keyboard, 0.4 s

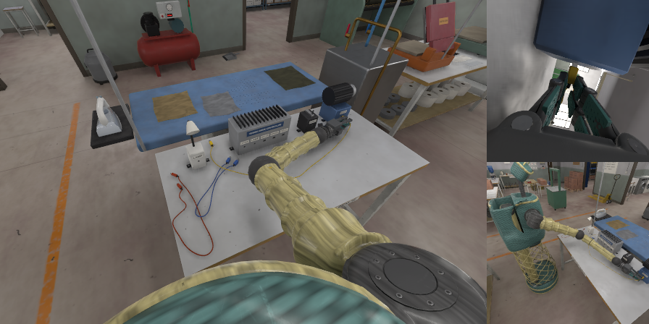R 568 688 955, 82 1 57, 1 -100 0, 13. Base. Head -26 47. Camera 739, 0 73 68, 100 0 0

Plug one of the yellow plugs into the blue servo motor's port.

> a7 w8 x6 B 0 0 -0.1
